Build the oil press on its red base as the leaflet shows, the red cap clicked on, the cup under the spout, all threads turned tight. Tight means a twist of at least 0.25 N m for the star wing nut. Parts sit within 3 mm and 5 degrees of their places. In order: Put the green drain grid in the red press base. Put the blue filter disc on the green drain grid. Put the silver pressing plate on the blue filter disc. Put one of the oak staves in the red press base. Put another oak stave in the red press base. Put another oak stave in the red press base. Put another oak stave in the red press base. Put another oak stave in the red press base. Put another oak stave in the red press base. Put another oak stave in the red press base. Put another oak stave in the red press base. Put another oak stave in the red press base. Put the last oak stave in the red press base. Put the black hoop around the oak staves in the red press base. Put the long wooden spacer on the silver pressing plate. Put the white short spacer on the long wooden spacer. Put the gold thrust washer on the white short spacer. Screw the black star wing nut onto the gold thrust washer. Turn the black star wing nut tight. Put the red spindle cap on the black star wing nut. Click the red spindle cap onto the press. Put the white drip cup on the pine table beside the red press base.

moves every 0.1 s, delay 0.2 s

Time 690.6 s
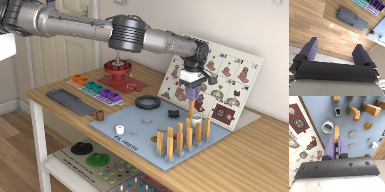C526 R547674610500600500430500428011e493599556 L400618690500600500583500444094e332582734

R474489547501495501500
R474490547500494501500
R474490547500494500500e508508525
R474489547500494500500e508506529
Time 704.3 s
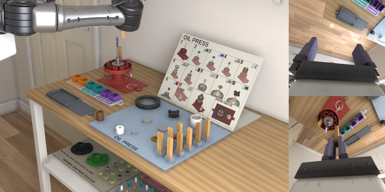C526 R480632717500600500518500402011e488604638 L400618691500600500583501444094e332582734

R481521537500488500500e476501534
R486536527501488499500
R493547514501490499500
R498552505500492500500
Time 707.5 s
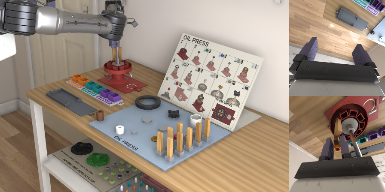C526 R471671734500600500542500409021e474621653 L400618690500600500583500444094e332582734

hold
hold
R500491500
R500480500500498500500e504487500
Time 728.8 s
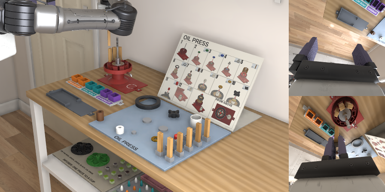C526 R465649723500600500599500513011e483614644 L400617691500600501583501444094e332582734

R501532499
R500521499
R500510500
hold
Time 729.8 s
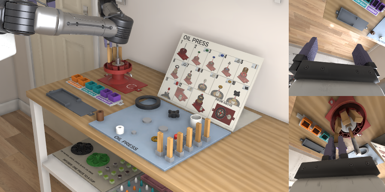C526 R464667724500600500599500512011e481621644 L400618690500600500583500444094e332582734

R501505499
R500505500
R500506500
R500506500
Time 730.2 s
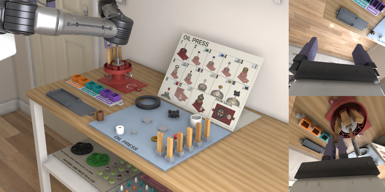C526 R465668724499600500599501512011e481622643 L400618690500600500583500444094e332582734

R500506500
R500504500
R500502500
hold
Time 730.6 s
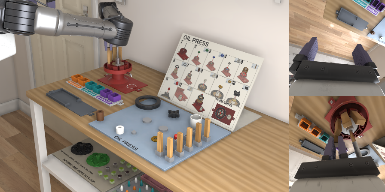C526 R465671724499600500599501512011e480623643 L400618690500600500583500444094e332582734

hold
R500500500500499500510
hold
hold
hold
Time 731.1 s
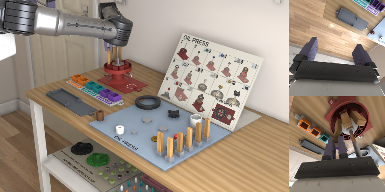C526 R465671724499600500599501513011e480623643 L400618690500600500583500444094e332582734

hold
hold
hold
hold
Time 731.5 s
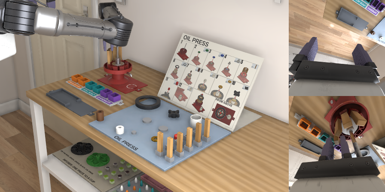C526 R465671724499600500599501513021e480623643 L400618690500600500583500444094e332582734

hold
R500491500
R500481500
R501468500500498500500
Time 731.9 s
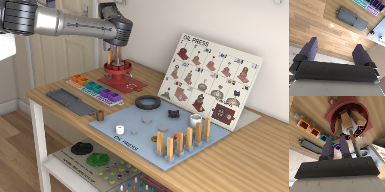C526 R465671724499600500599501513021e481623643 L400618690500600500583500444094e332582734

R501459499499496500506
R505453493500495500500
R511454484500494500500e514477487
R521470471500494500500e520481474
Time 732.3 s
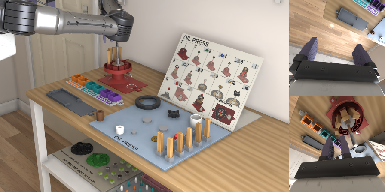C526 R465656723499600499599501516021e483615643 L400618691500600500583500444094e332582734

R528487461500494500500e522493463
R531502456499494500500e521501456
R531510456499495500500e519501453
R531513457500495500500
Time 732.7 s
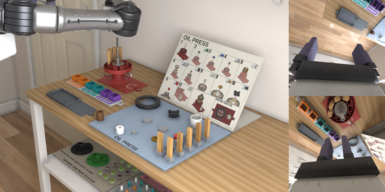C526 R475645710500600500597500525027e492611628 L400618690500600500583500444094e332582734

R531513456500495500500
R531513456500495500500
R531512456500495500500
R531512456500495500500
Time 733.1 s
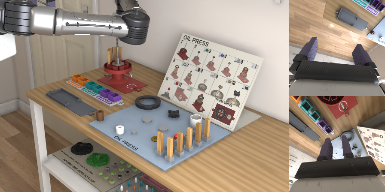C526 R488650691500600500594500533027e498611607 L400618690500600500583500444094e332582734

R531513456500495500500
R531513456500496500500
R531512457500496500500
R532512457500495500500
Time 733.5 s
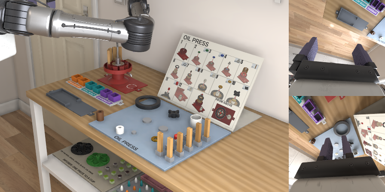C526 R502656671500600500592500540027e499610587 L400618690500600500583500444094e332582734

R532512456500495500500
R531512456500495500500
R531512456500495500500
R531513456499496500500
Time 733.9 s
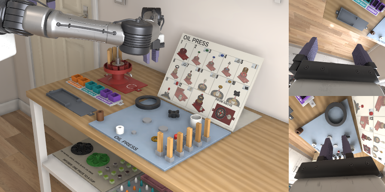C526 R516661652499600500589500546027e498606571 L400618691500600500583500444094e332582734

R531513456499496499500
R531512456500495499500
R531512456500495500500
R532513456500495500500
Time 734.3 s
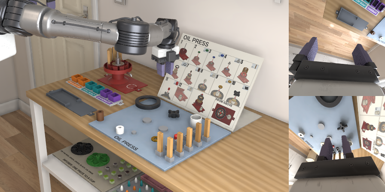C526 R529667633500600500585500552027e495602560 L400618691500600500583500444094e332582734

R531512457500495500500
R531512457500495500500
R531512456500495499500
R531512456500495499500
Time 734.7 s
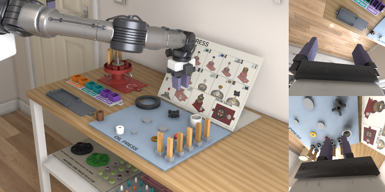C526 R543672614499600500581501559027e493599555 L400618690500600500583500444094e332582734

R530512457500496500500
R528513461500496500500
R524513467500496499500
R516514478500497499500
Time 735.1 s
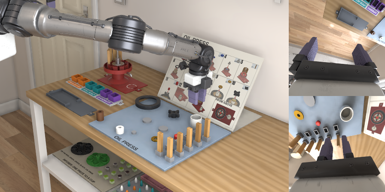C526 R556677595499600500577500564027e493600555 L400618690500600500583500444094e332582734

R508514489500498500500
R503509496
hold
hold
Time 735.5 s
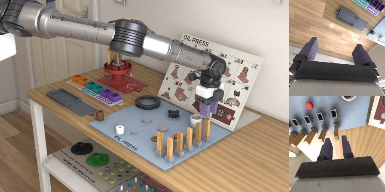C526 R562683586500600500574500567027e494603558 L400618691500600500583500444094e332582734

R500506500
R500512500
R499514500
R499512500
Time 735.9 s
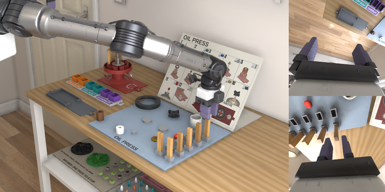C526 R563685586500600500574500567027e494605559 L400618690500600500583500444094e332582734

R500508500
R500503500500501499500
hold
R500499499500500500473
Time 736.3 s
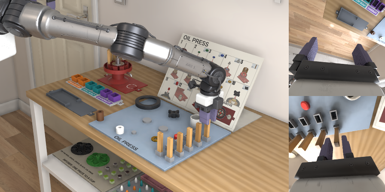C526 R562689586500600500574500567027e494606560 L400618691500600500583500444094e332582734

hold
hold
hold
hold
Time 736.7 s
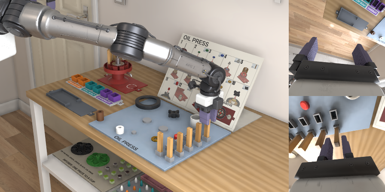C526 R562689586500600500574500567017e494606560 L400618690500600500583500444094e332582734

hold
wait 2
R500492500
R499482502
R496471507
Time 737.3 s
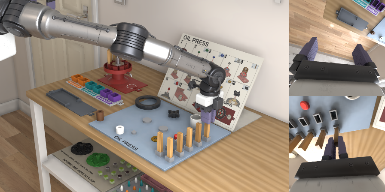C526 R562689586500600500574500567011e494605559 L400618691500600500583500444094e332582734

R489466515
R480472527
R473480538
R469485543
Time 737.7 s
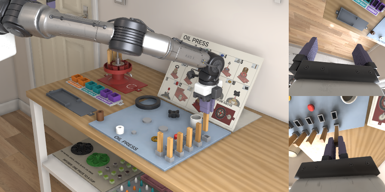C526 R559676591501600500574499567011e492599554 L400618690500600500583500444094e332582734

R468486544
R469486543
R469486544
R468487544
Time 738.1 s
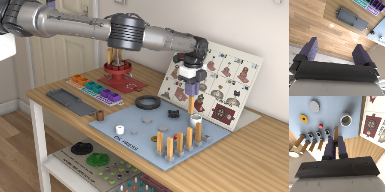C526 R546670609501600500574499567011e492597553 L400618690500600500583500444094e332582734

R468487544
R469486543
R469486543e508508520
R469486544500499500500e508507523
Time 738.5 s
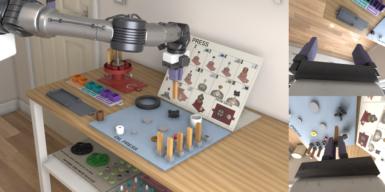C526 R532664628501600500574499567011e494601559 L400618690500600500583500444094e332582734

R469486544e508508527
R468486544e508509531
R468486543e507510534
R469486543e506510537
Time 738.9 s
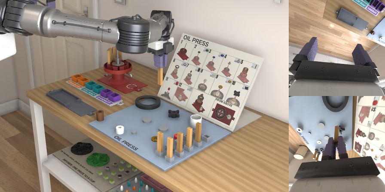C526 R518657647501600500574499567011e498604570 L400618690500600500583500444094e332582734

R469487543e505508540
R469486544e503508542
R469486543e501507543
R469487543
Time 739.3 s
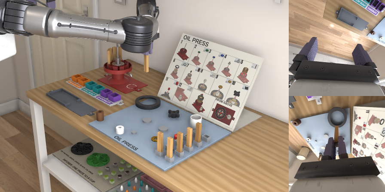C526 R504651666501600500574499567011e500608587 L400618690500600500583500444094e332582734

R468488544
R468490544
R468492544
R468494544
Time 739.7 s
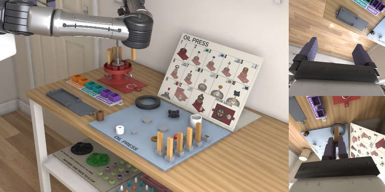C526 R491645685501600500574499567011e498610607 L400618690500600500583500444094e332582734

R468496545
R467499545500499500500e483498547
R469503543
R476519534
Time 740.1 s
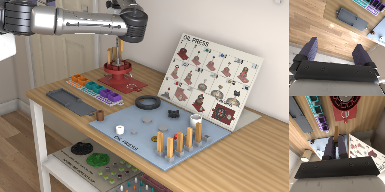C526 R477643705500600500574500568011e492611629 L400618690500600500583501444094e332582734

R484536522
R492545509
R498544502
R500533500
